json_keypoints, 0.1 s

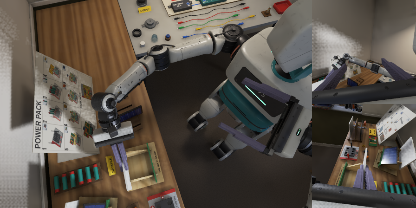R 687 -92 176, 26 67 -70, 93 -37 0, 5. L 339 -9 437, 37 -93 -2, -90 -37 23, 128. Base. Camera 631 16 895, -24 -31 -92, -80 59 1
{"right": {"points": [655.7, -171.6, 260.1, 675.5, -87.2, 176.2, 698.7, -96.3, 176.2]}, "left": {"points": [294.2, 101.8, 440.0, 272.5, -36.8, 454.2, 405.7, 17.8, 420.1]}, "base": [0.0, 0.0, 0.000]}

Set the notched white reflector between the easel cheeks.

{"right": {"points": [655.7, -171.6, 255.1, 677.8, -88.1, 171.3, 696.4, -95.5, 171.2]}, "left": {"points": [294.1, 101.8, 440.2, 272.3, -36.8, 454.4, 405.6, 17.8, 420.3]}}
